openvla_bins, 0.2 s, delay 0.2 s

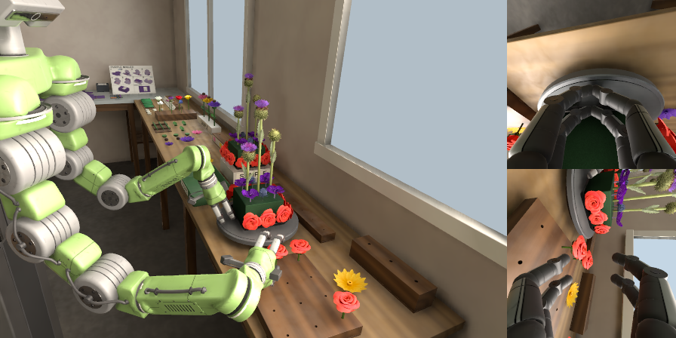R 49 221 853, 33 -7 94, 15 -98 -13, 62, tips 19 -39 146, 18 39 147, -18 38 147, -18 -39 147. L -91 170 1136, 36 81 46, -24 -40 88, 0, tips 18 6 145, 18 -3 145, -18 -5 145, -18 5 145. Base. Camera 1530, 4 -92 -40

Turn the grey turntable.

128 128 128 128 128 128 125 128 128 128 128 128 128 128 128 128 128 128 128 128 128 127 127 127 126 0 128 128 128 128 128 128 128 128 128 128 128 128 128 128 128
